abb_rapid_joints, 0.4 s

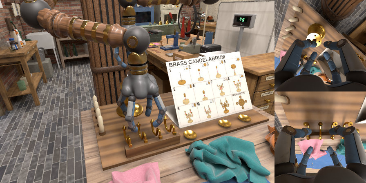R joints 24 66 -93 74 65 -78 8, 771 -76 137, 6 0 -100, 71 70 4, 87, tips 0 -54 178, 54 0 179, 0 53 179, -54 0 179. L joints 26 74 -100 121 71 -89 88, 487 -24 262, 0 -1 -100, -99 14 0, 40, tips 0 30 179, 30 0 179, 0 -30 179, -30 0 179. Torso joints 562. Base. Camera 1278 -249 515, -86 27 -44, 32 95 -4
T_ROB_R: MoveAbsJ [24.3,66.0,-93.1,73.9,64.7,-78.4,8.0], vmax, fine, tool0;
T_ROB_R: g_MoveTo 87.5;
T_ROB_R: Set_thumb [0.0,-53.6,178.4];
T_ROB_R: Set_index [53.6,0.2,178.6];
T_ROB_R: Set_middle [-0.2,53.4,178.9];
T_ROB_R: Set_ring [-54.0,-0.2,178.9];
T_ROB_L: MoveAbsJ [26.3,74.2,-99.8,120.7,71.2,-89.3,87.6], vmax, fine, tool0;
T_ROB_L: g_MoveTo 40.4;
T_ROB_L: Set_thumb [0.0,29.9,179.2];
T_ROB_L: Set_index [29.8,-0.1,178.6];
T_ROB_L: Set_middle [-0.3,-30.0,178.9];
T_ROB_L: Set_ring [-29.8,0.2,179.0];
Set_torso [561.5];
Set_base [0.0,0.0,0.0];

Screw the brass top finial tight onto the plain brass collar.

T_ROB_R: MoveAbsJ [24.3,66.0,-93.1,73.7,64.7,-78.3,7.9], vmax, fine, tool0;
T_ROB_R: Set_thumb [0.0,-53.3,178.4];
T_ROB_R: Set_index [53.4,0.2,178.5];
T_ROB_R: Set_middle [-0.2,53.8,178.8];
T_ROB_R: Set_ring [-54.0,-0.2,178.8];
T_ROB_L: MoveAbsJ [39.4,72.5,-106.8,130.6,66.0,-89.1,94.4], vmax, fine, tool0;
T_ROB_L: g_MoveTo 40.5;
T_ROB_L: Set_thumb [0.0,30.1,179.2];
T_ROB_L: Set_index [29.9,-0.1,178.5];
T_ROB_L: Set_middle [-0.3,-30.1,178.9];
T_ROB_L: Set_ring [-29.3,0.2,178.5];
